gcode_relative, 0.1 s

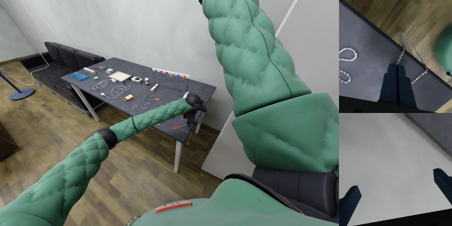R 1029 -596 748, 47 -17 -87, 4 99 -17, 110. L 559 -334 30, 1 -2 -100, -90 44 -2, 1. Camera 142 -34 649, 66 -24 -71, -35 -94 0

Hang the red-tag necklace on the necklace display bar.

T2 G91 G1 X0.5 Y3.1 Z11.0 A-1.2 B-0.7 C-0.2 S0.0
